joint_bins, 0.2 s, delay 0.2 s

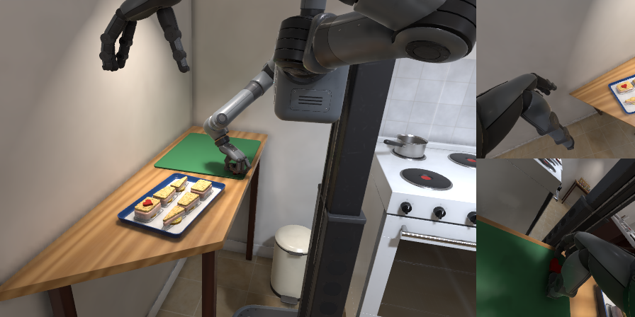R joints 8 68 -54 115 84 -77 -117, 246 -278 10, -1 1 -100, -90 43 1, 21, tips 17 21 107, 26 72 109, 6 44 74, -13 40 67. L joints 99 144 -78 129 -69 70 -172, 360 364 525, -1 0 -100, -100 0 1, 96, tips 17 13 122, 29 -106 123, 6 -107 125, -18 -107 121. Torso joints 872. Base. Camera 159 932 603, 6 -92 -40, -100 -9 5

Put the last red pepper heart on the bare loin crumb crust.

128 128 128 128 128 128 128 37 128 130 128 127 126 128 128 128 128 128 128 128 128 128 128 128 128 128 128 255 128 128 128 128 128 128 128 128 128 128 128 128 128 128 128 128
